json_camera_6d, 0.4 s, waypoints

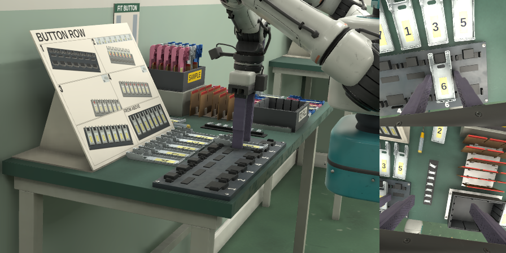R 161 -151 1671, -6 97 22, 36 -19 91, 128. L 120 32 1473, -7 97 23, 36 -19 91, 51. Base. Camera 379, 6 -97 -22
{"right": {"position": [0.161, -0.151, 1.671], "rotation": [-0.932, -0.137, 0.336, 0.358, -0.187, 0.915], "gripper": 0.128}, "left": {"position": [0.120, 0.032, 1.473], "rotation": [-0.932, -0.141, 0.335, 0.357, -0.191, 0.914], "gripper": 0.051}, "base": [0.000, 0.000, 0.000]}

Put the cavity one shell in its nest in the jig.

{"right": {"position": [0.161, -0.151, 1.671], "rotation": [-0.932, -0.137, 0.336, 0.358, -0.187, 0.915], "gripper": 0.128}, "left": {"position": [0.120, 0.023, 1.471], "rotation": [-0.932, -0.141, 0.335, 0.357, -0.191, 0.914], "gripper": 0.051}, "base": [0.000, 0.000, 0.000]}
